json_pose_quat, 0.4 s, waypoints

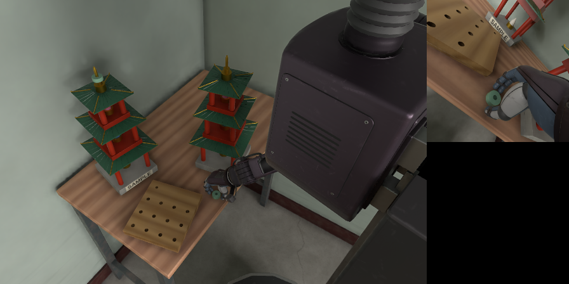R 363 -71 794, 0 0 -100, 98 22 0, 36, tips 13 15 104, 20 63 105, 5 63 105, -8 34 55, -18 33 50. Base. Camera -63 350 1703, 49 -47 -74, -69 -72 0
{"arm": {"position": [0.363, -0.071, 0.794], "rotation": [0.002, -0.626, -0.780, 0.002], "gripper": 0.036, "thumb": [0.013, 0.015, 0.104], "index": [0.020, 0.063, 0.105], "middle": [0.005, 0.063, 0.105], "ring": [-0.008, 0.034, 0.055], "little": [-0.018, 0.033, 0.050]}, "base": [0.000, 0.000, 0.000]}

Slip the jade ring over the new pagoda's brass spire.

{"arm": {"position": [0.363, -0.071, 0.792], "ring": [-0.008, 0.034, 0.056], "little": [-0.018, 0.032, 0.049]}}
